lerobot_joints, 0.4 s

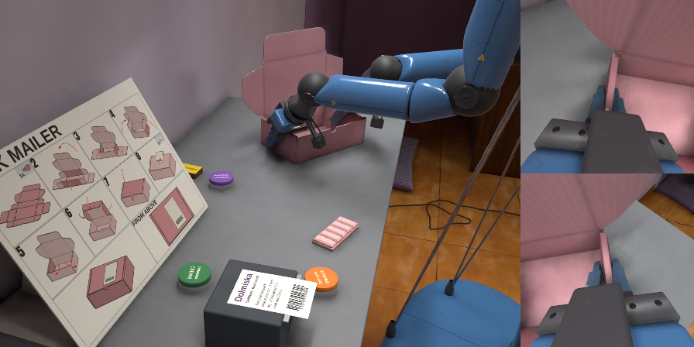R joints -44 6 80 -38 -70 70, 494 6 40, 61 -22 -76, -32 -95 2, 20. L joints 6 1 86 19 -52 -33, 564 210 30, 59 -19 -78, -33 -94 -2, 13. Torso joints 739. Base. Camera -112 1183 575, 52 -71 -47, -80 -60 1
{"right_j1.pos": -44.0, "right_j2.pos": 6.0, "right_j3.pos": 80.3, "right_j4.pos": -38.0, "right_j5.pos": -70.5, "right_j6.pos": 69.9, "right_grip.pos": 22, "left_j1.pos": 6.0, "left_j2.pos": 0.7, "left_j3.pos": 85.6, "left_j4.pos": 18.6, "left_j5.pos": -51.8, "left_j6.pos": -32.7, "left_grip.pos": 14, "t1.pos": 739.4, "forward.pos": 0.0, "left.pos": 0.0, "turn_left.pos": 0.0}

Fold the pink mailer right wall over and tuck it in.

{"right_j1.pos": -43.7, "right_j2.pos": 7.0, "right_j3.pos": 77.4, "right_j4.pos": -38.5, "right_j5.pos": -70.8, "right_j6.pos": 70.0, "right_grip.pos": 0, "left_j1.pos": 5.9, "left_j2.pos": 0.5, "left_j3.pos": 84.1, "left_j4.pos": 19.3, "left_j5.pos": -48.8, "left_j6.pos": -33.7, "left_grip.pos": 6, "t1.pos": 738.1, "forward.pos": -0.1, "left.pos": -0.1, "turn_left.pos": 0.0}
